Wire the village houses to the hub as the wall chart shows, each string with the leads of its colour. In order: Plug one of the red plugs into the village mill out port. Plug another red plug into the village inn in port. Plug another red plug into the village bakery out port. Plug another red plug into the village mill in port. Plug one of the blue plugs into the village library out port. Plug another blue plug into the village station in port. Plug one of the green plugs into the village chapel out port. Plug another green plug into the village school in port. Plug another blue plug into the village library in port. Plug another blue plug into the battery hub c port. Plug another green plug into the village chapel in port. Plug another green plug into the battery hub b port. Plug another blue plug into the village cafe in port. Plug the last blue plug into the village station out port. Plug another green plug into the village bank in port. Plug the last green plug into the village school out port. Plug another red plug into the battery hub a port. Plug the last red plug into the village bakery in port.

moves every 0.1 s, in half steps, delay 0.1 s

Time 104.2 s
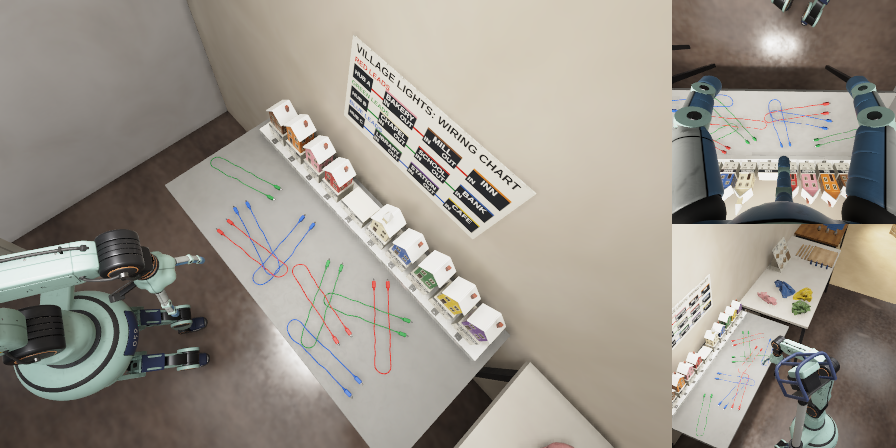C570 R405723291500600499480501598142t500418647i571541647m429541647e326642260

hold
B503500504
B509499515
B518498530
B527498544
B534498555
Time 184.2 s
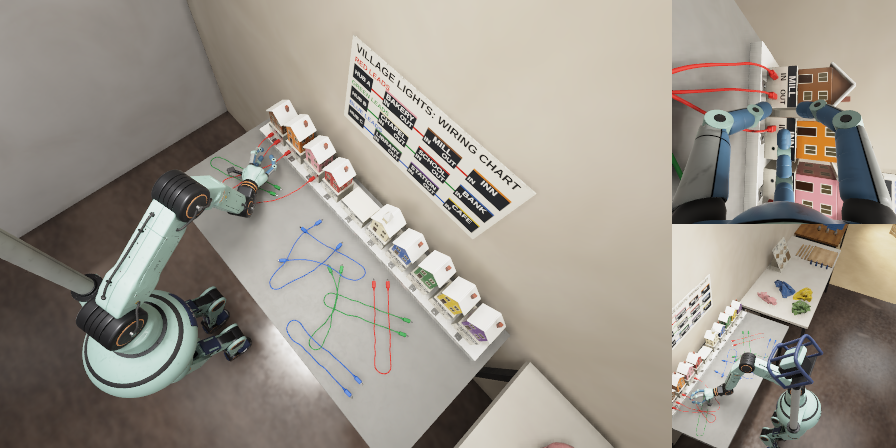C570 R444790426522522595563422503034t500475647i521512646m478513646e413694338

B500472500
B500470500
B500467500
B500466501
B499464501
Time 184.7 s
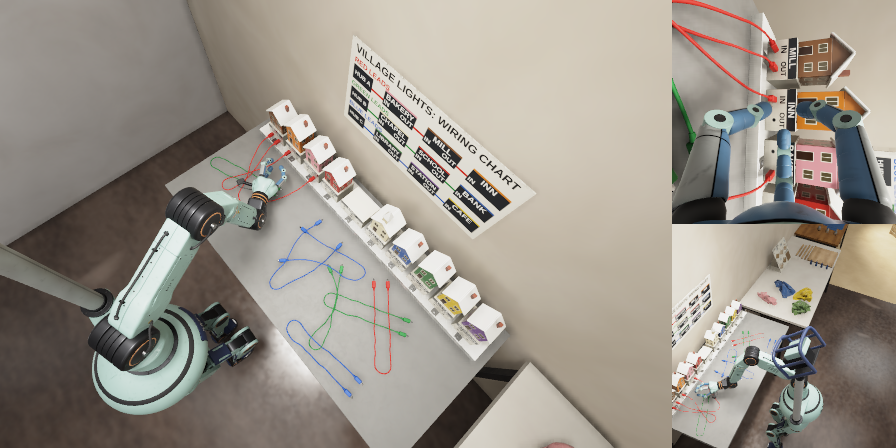C570 R454790413522522595563422503034t500475647i521512646m478513646e423694326

B499463500
B500462500
B500462500
B500463500
B500463500
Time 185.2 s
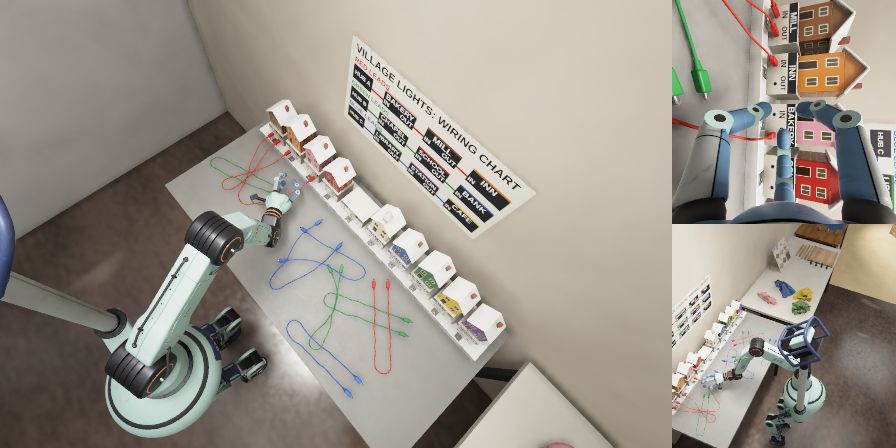C570 R468790398522522595563422503034t500475647i521512646m478513646e436694311

B499465501
B499466501
B500469500
B500472500
B500475500
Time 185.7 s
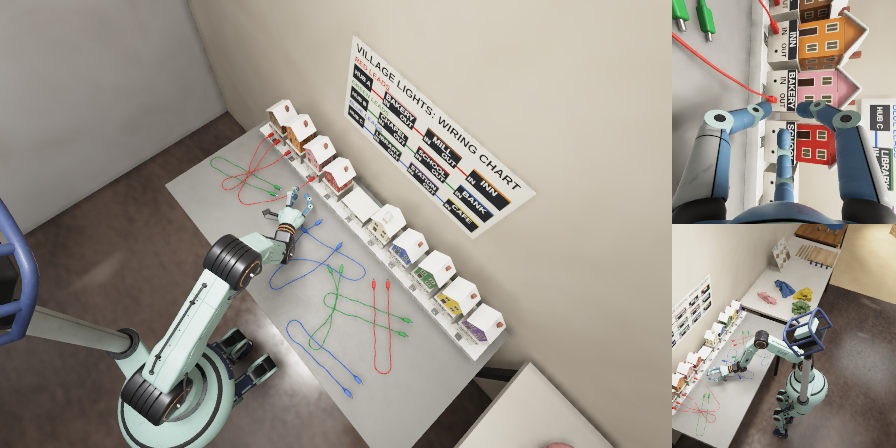C570 R479790384522522595563422504034t500475647i521512646m478513646e449694297

B500478500
B500482500
B500486500
B500490500
B500495500
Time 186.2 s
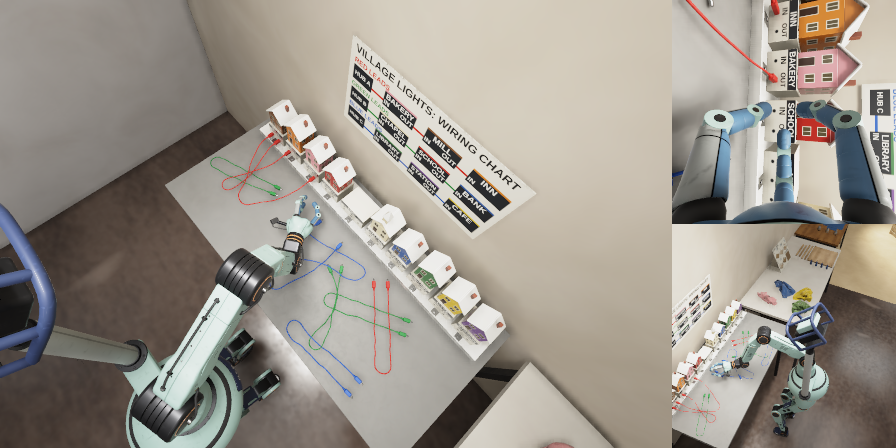C570 R486790377522522595563422504034t500475647i521512646m478513646e456694289

hold
hold
hold
hold
R503500494498494502500
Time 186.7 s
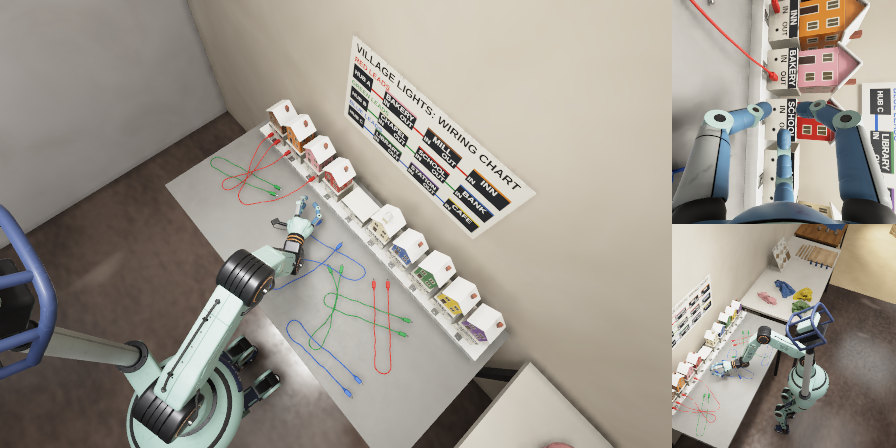C570 R486790376522522595563422504034t500475647i521512646m478513646e457694288

R503502488495486505500
R506504481491478509500
R509504475489472511500
R512504469487468510500
R512506467485466510500
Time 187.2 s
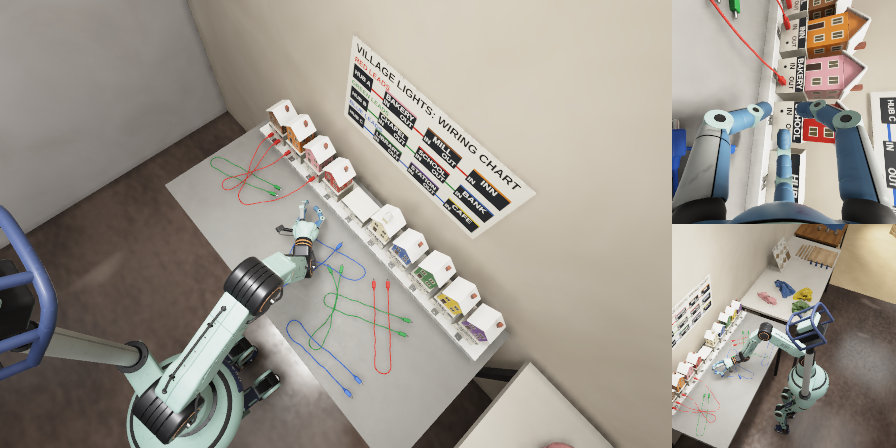C570 R488791372504530595566427520034t500475647i521512646m478513646e462693283

R512506469485466510500
R512506469483466510500
R512504469483466508500
R510504471483466508500
R510504471481466506500
